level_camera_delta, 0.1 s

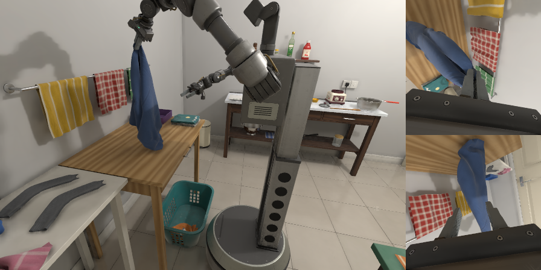R -113 324 1327, -69 32 -65, 69 0 -73, 50. L -335 21 1090, -51 77 39, -61 -64 47, 3. Base. Camera 714, 1 42 91, 100 -2 0

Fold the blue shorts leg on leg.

R499501495498498502500 L501497498500519500497 B500500500
